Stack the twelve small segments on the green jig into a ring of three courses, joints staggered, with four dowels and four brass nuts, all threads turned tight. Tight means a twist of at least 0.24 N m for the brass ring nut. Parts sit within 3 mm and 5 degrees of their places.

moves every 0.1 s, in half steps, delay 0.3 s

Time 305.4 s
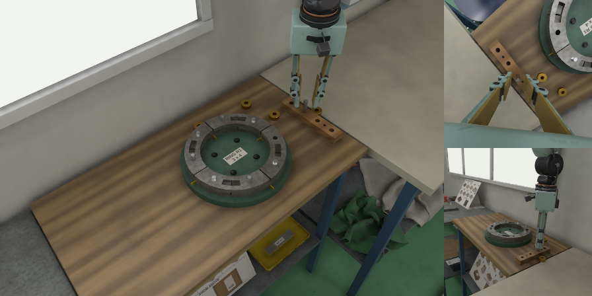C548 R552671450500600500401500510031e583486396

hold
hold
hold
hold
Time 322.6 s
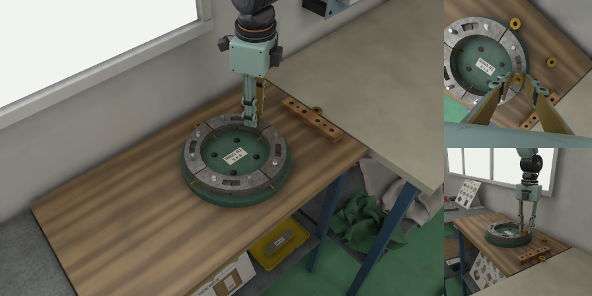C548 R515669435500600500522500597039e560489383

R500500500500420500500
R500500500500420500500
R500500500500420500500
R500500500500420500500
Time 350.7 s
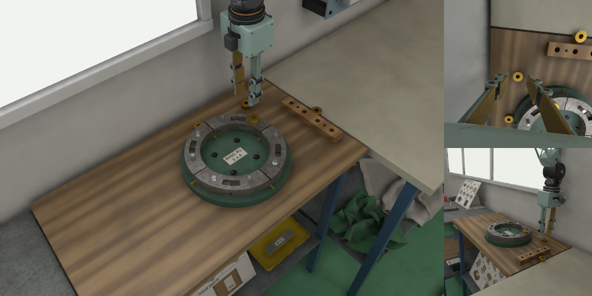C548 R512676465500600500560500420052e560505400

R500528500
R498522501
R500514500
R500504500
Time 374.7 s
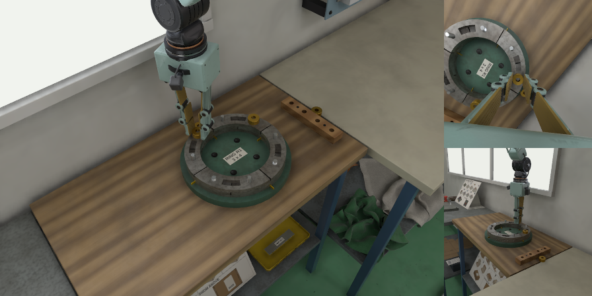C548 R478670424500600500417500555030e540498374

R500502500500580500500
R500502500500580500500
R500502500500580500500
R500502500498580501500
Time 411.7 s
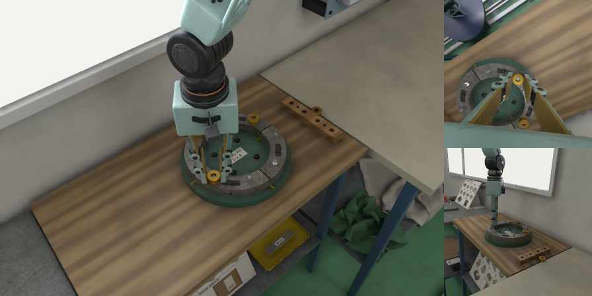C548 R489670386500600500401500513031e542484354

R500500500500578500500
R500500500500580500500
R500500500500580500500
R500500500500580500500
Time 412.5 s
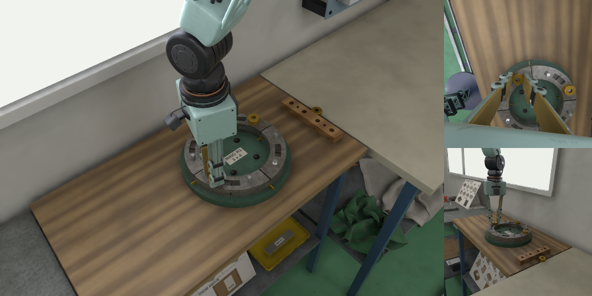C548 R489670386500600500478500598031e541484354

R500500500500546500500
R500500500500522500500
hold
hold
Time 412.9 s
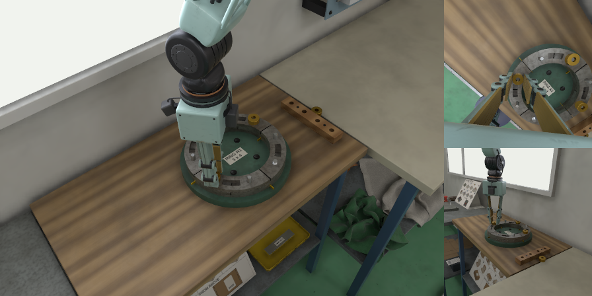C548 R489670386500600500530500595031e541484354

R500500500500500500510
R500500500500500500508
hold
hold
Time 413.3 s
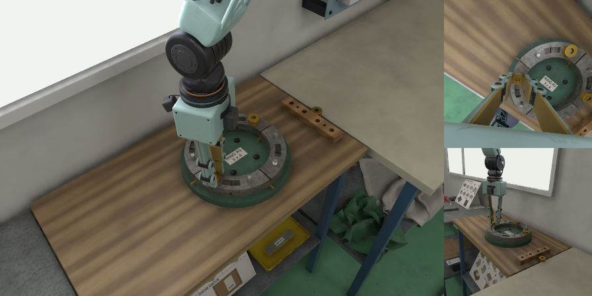C548 R489670386500600500535500594031e541484354

R500500500500496500500
R500500500500478500500
R500500500500458500500
R500500500500438500500
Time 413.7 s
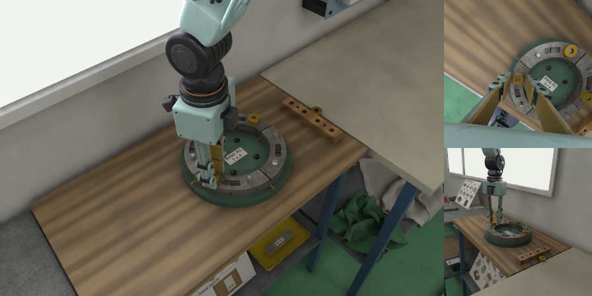C548 R489670386500600500534500594039e541484354

R500500500500426500500
R500500500500420500500
R500500500500420500500
R500500500500420500500
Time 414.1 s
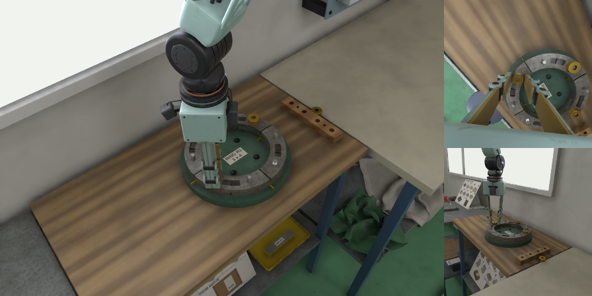C548 R489670386500600500492500600039e541484354

R500500500500420500500
R500500500500420500500
R500500500500420500500
R500500500500420500500
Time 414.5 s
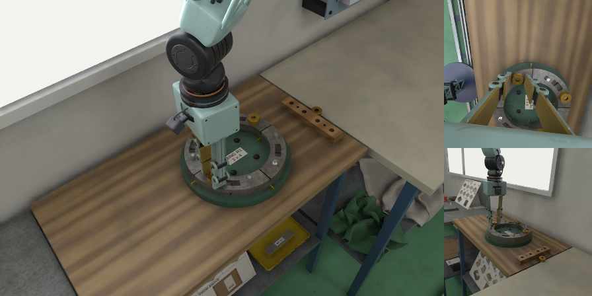C548 R489670386500600500436500577039e541484354

R500500500499422498500
R500500500499422498500
R500500500500420500500
R500500500500420500500
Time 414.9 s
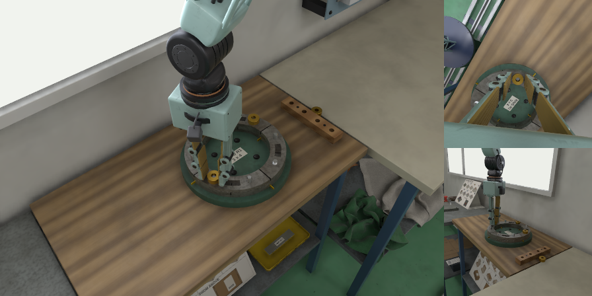C548 R489670386500600500403500526039e541484354

R500500500500420500500
R500502500500420500500
R500500500500420500500
R500500500500422500500
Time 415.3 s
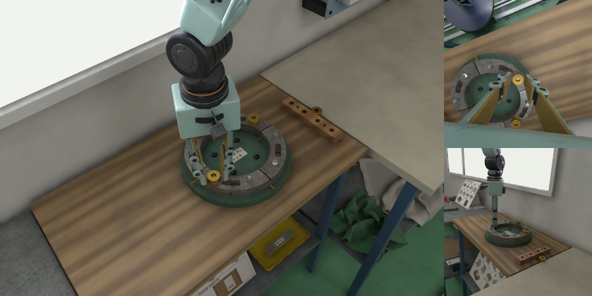C548 R489670386500600500406500466039e541484354

R500500500500422500500
R500500500500420500500
R500500500500420500500
R500500500500420500500
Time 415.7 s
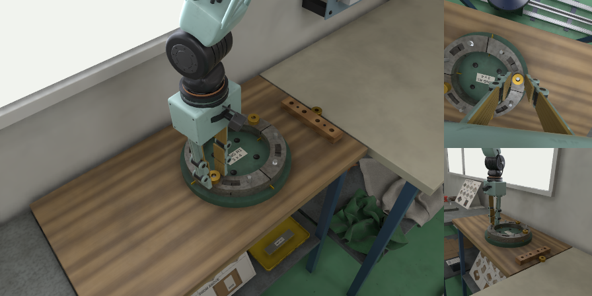C548 R489670386500600500442500418039e541484354

R500500500500420500500
R500500500500422500500
R500500500500422500500
R500500500500420500500
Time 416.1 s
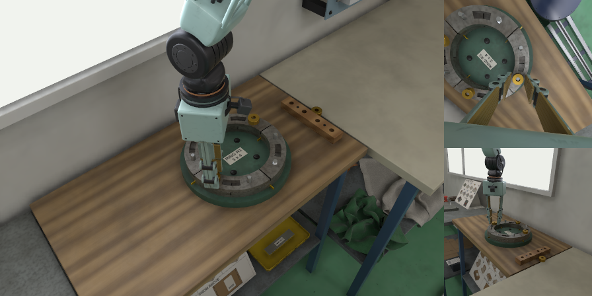C548 R489670386500600500500500400039e541484354

R500500500500420500500
R500500500500420500500
R500500500500420500500
R500500500500420500500
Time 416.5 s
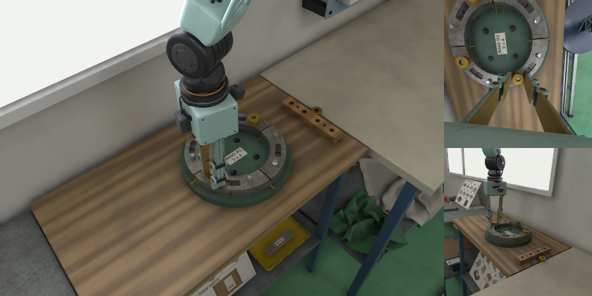C548 R489670386500600500557500418039e541484354

R500500500500422500500
R500500500500422500500
R500500500500420500500
R500500500500420500500
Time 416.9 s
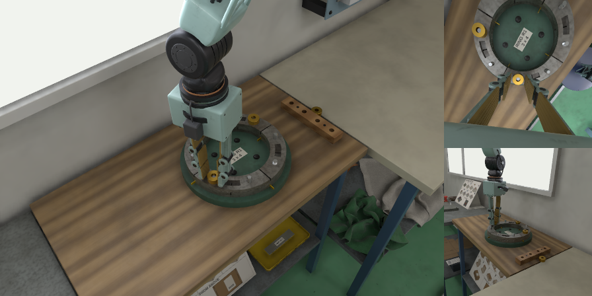C548 R489670386500600500594500465039e541484354

R500500500500420500500
R500500500500420500500
R500500500500424500500
R500500500500434500500
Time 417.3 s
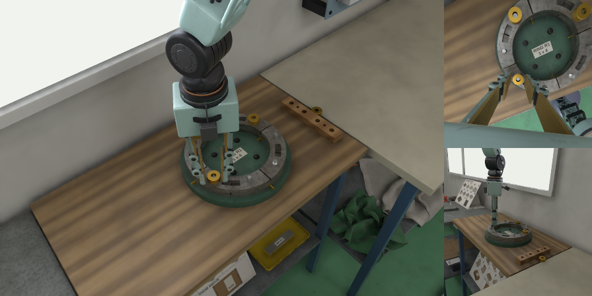C548 R489670386500600500597500526039e541485354

R500500500500450500500
R500500500500474500500
hold
R500500500500500500500
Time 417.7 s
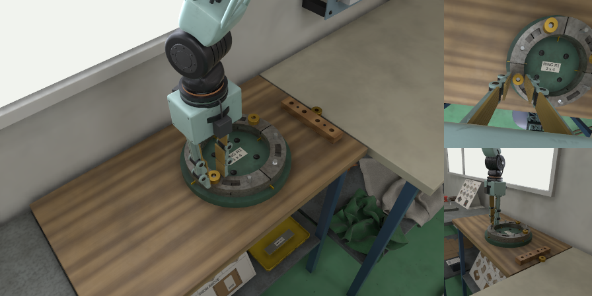C548 R489670386500600500573500569039e541485354

hold
R500500500500500500484
hold
hold
hold
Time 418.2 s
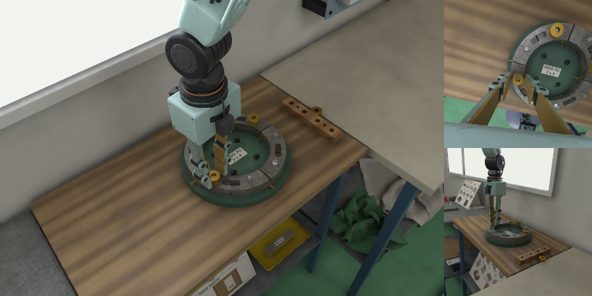C548 R489670386500600500570500571038e541485354

R500500500500508500500
R500500500500528500500
R500500500500550500500
R500500500500566500500
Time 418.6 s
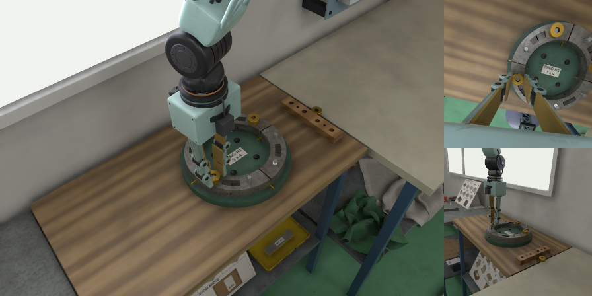C548 R489670387500600500572500570031e541485354

R500500500500576500500
R500500500500580500500
R500500500500580500500
R500500500500580500500
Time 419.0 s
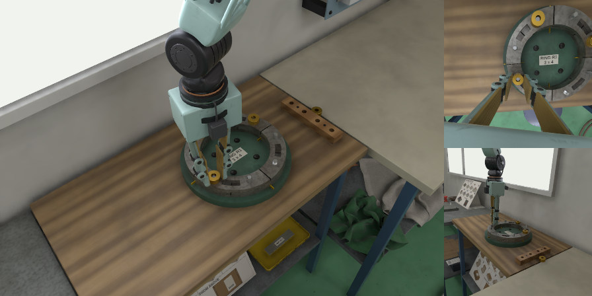C548 R489670387500600500595500530031e541485354

R500500500500580500500
R500500500500580500500
R500500500500580500500
R500500500500580500500
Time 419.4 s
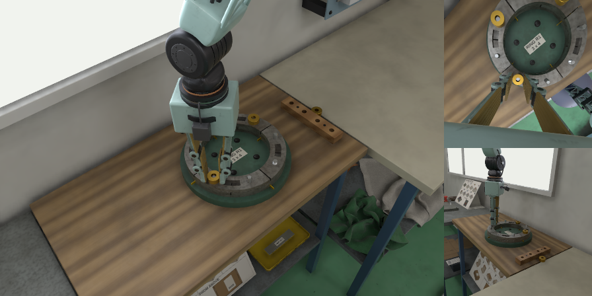C548 R489670387500600500595500469031e541485354

R500500500500578500500
R500500500500578500500
R500500500500580500500
R500500500500580500500
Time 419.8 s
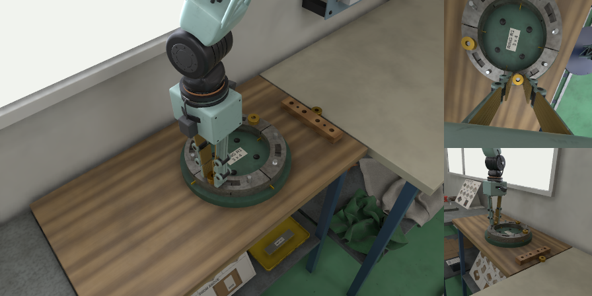C548 R489670387500600500561500421031e541485355

R498500501500580500500
R498500501500580500500
R498500501500580500500
R498500501500580500500
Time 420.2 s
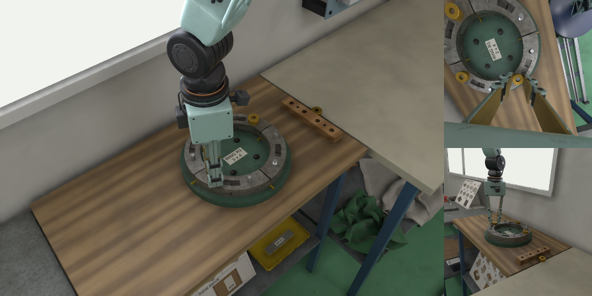C548 R489670386500600500504500400031e541485355

R498500501500580500500
R498500501500580500500
R498500501500580500500
R498500501500578500500
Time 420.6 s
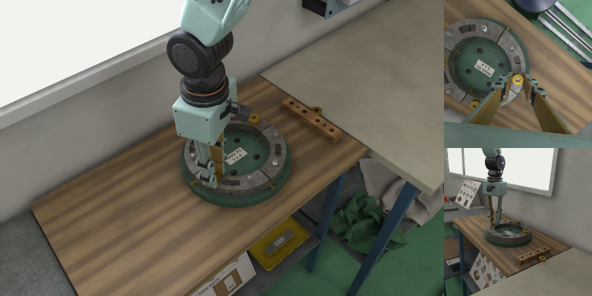C548 R489670386500600500446500416031e541485355

R498500501500578500500
R498500501500580500500
R500500500500580500500
R500500500500580500500
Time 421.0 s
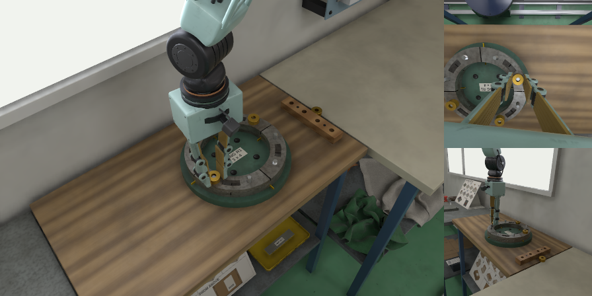C548 R489670386500600500408500462031e541485354

R500500500500580500500
R500500500500580500500
R500500500500580500500
R500500500500580500500
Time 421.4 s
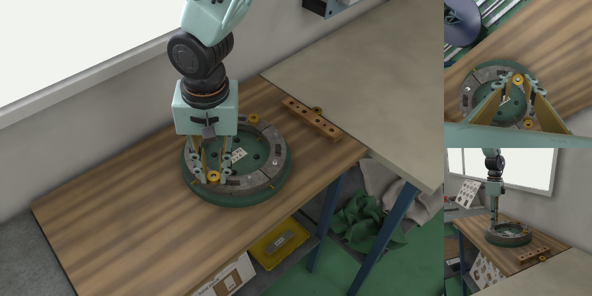C548 R489670386500600500402500522031e541484354

R500500500500580500500
R500500500500580500500
R500500500500580500500
R500500500500578500500
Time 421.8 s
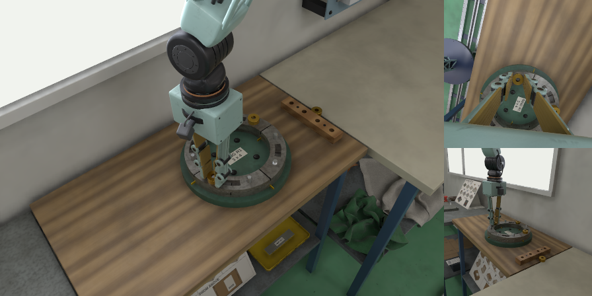C548 R489670386500600500433500574031e541484354

R500500500500580500500
R500500500500580500500
R500500500500576500500
R500500500498566501500
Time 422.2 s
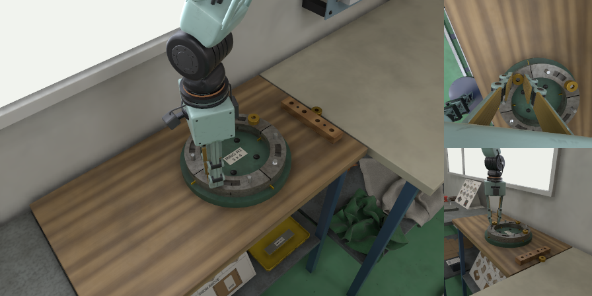C548 R489670386500600500486500599032e541485354

R500500500498546501500
R500500500500522500500
hold
hold
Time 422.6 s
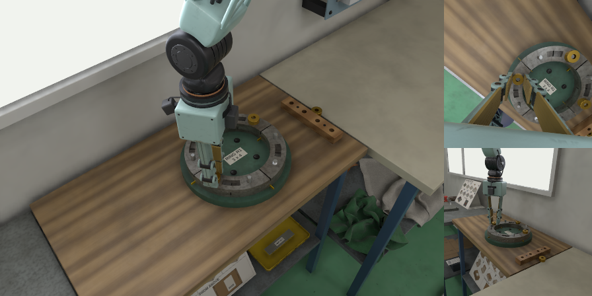C548 R489670387500600499533501595031e541485355

R500500500500500500521
hold
hold
hold
hold
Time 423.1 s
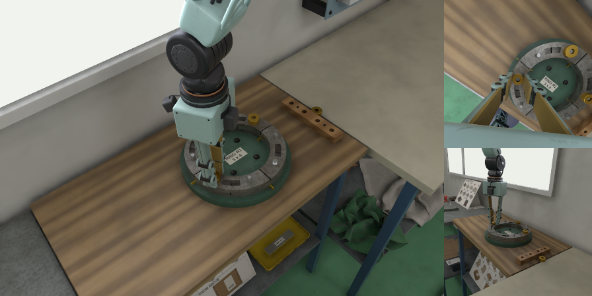C548 R489670387500600500535500594032e541485354

hold
R500498500
R502486499
R505474503500496500500
R514468512500478500500
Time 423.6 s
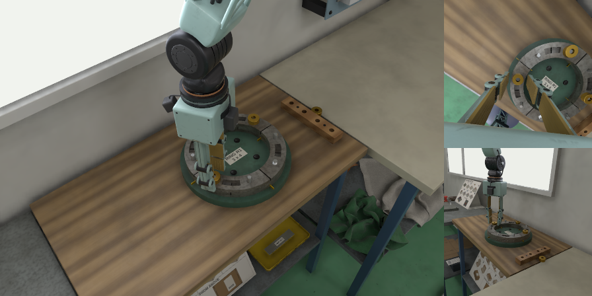C548 R489670387500600500535500594052e541485354

R524472524500460500500
R533482532500444500500
R539496538500434500500
R542502539499430498500
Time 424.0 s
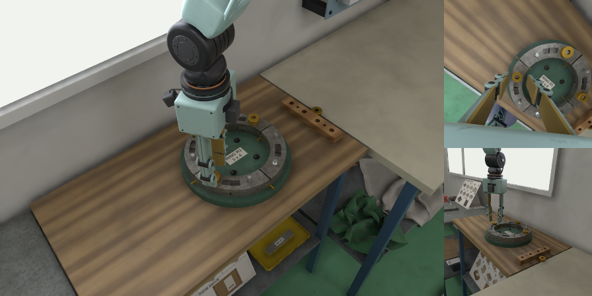C548 R491665388500600500524500597052e546480354

R544500541501430497500
R544498541502430499500
R544500541502430499500
R544500541501430497500
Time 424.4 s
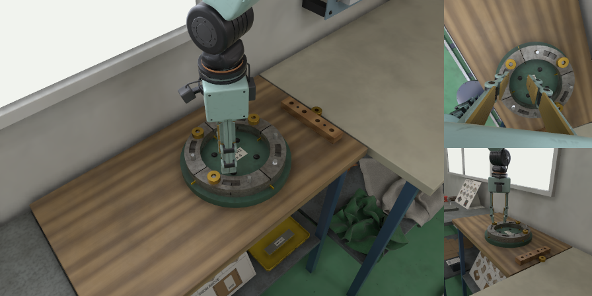C548 R500664396500600499475500597052e552479360

R543500539501428497500
R544500541501428497500
R544500541502430499500
R542500541502430499500
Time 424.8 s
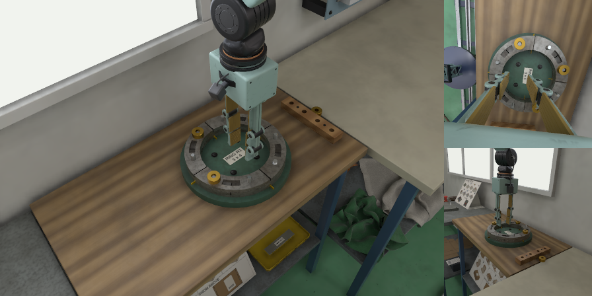C548 R509664405499600500429500570052e558478365

R544500541501430497500
R543500539501430497500
R543500539501428497500
R543500539502428499500
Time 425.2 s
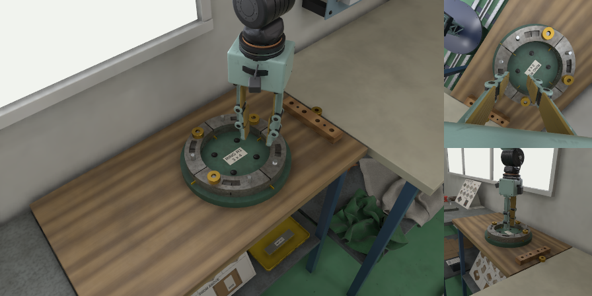C548 R519663414499600500403499523052e563478371

R544500541502430499500
R544500541501430497500
R542500539501430497500
R542502541501430497500
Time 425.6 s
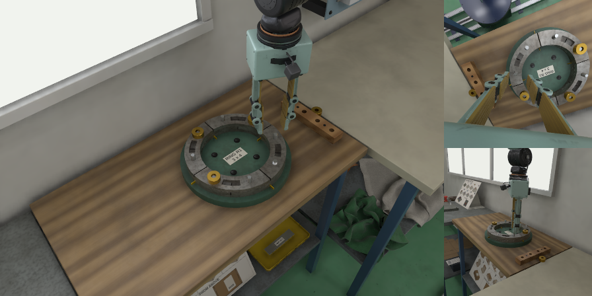C548 R528664423499600499405499469052e570478377

R544500541502430499500
R544500541502430499500
R546500540502430499500
R543500539501428497500
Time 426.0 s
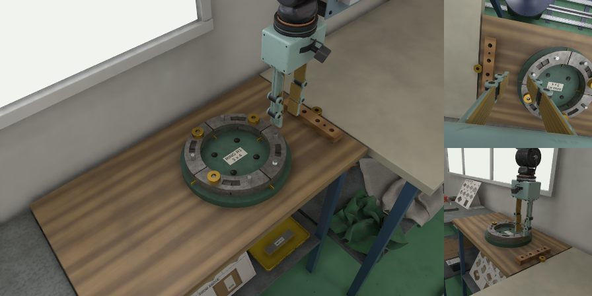C548 R538664431499600499434499425052e576479382

R543500539501428497500
R543500539502430499500
R544500541502430499500
R544500541502430499500
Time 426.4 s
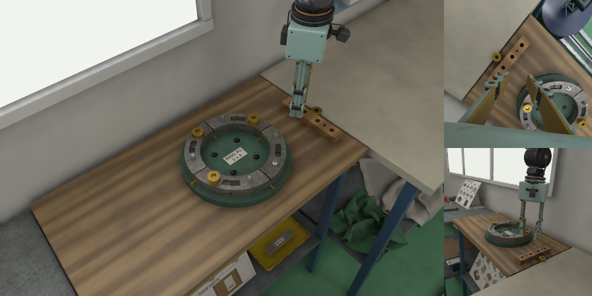C548 R547664440499600499483499401052e582480388

R542504541502430499500
R541514538502436499500
R530536528501450497500
R520552517503466497500
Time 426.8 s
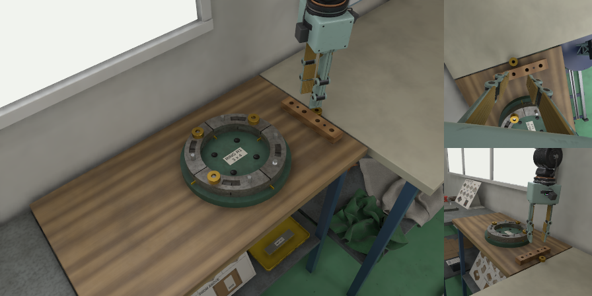C548 R557664449499600499536499407052e588481393

R509550508504484499500
R503536501
R501520502
R500512500
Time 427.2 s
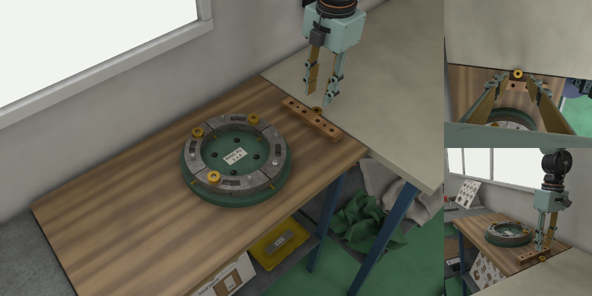C548 R563672454500600499565499424052e589487400

hold
hold
hold
R500510500
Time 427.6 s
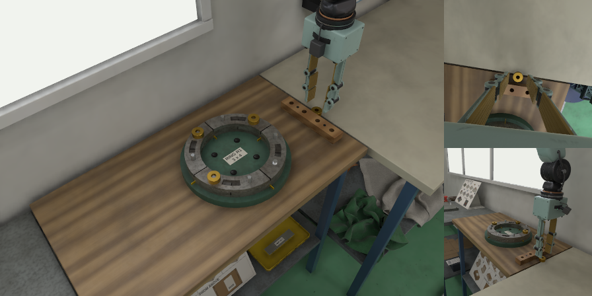C548 R563676454500600500565500424052e588489402

R500522500
R500530500
R502528499
R502522499
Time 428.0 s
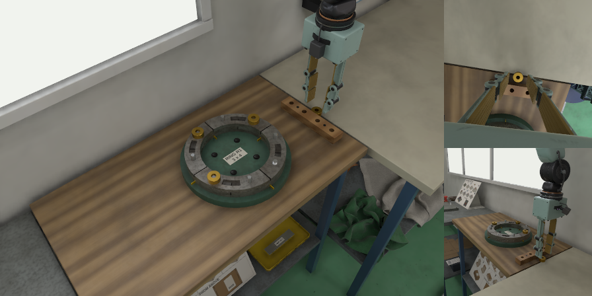C548 R563678454500600500565500424052e587490403

R500512500
R500504500
hold
hold
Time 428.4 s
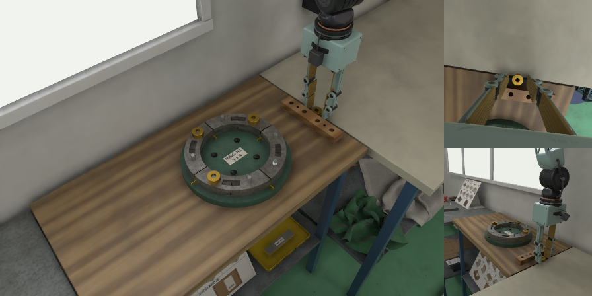C548 R563683454500600500565500424052e586494406

hold
R500500500500500500460
R500500500500500500460
R500500500500500500460
R500500500500500500460
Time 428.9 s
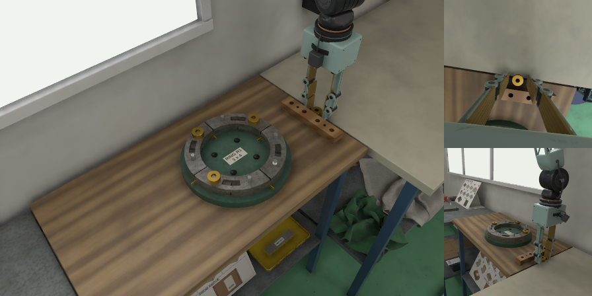C548 R563683454500600500565500424052e586494406

R500500500500500500468
hold
hold
hold
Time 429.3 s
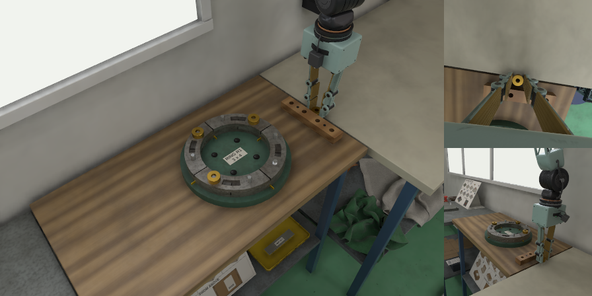C548 R563683454500600500565500424031e586494406

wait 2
R500486500
R500468500
R500440500
R497420497497498499500
R491420484497488499500
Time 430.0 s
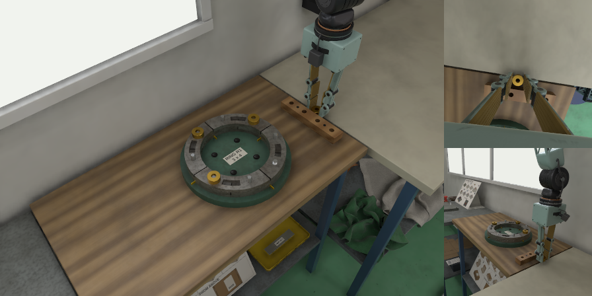C548 R563680454500600500565501424031e587491404

R479438467499474498500
R461468443499456498500
R446488420497440499500
R435498405498428501500
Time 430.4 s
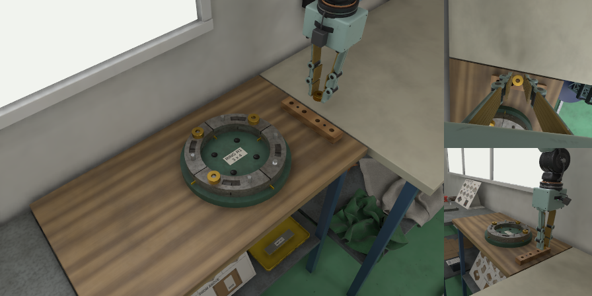C548 R561665451500600501572501431031e589481393

R432498395498422501500
R431500392496418501500
R429500392496418501500
R431500394494422502500
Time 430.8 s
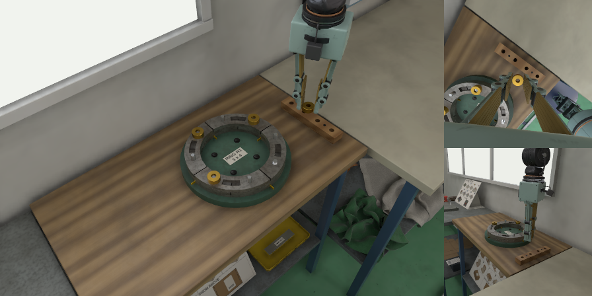C548 R548663431501600502597500475031e580476381

R434500401494426502500
R445502417494436502500
R456504434494450502500
R472512456497468503500
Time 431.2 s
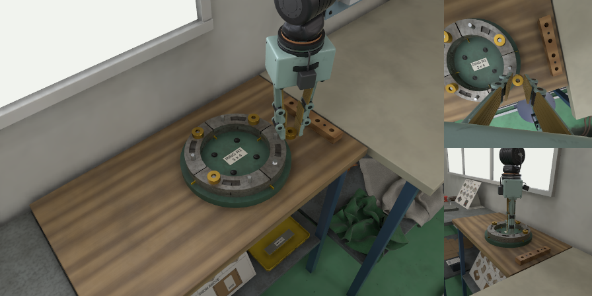C548 R533663409501600502594498534031e569473368

R484520476497482503500
R493520492497492503500
R497514499
R500506500498500501500
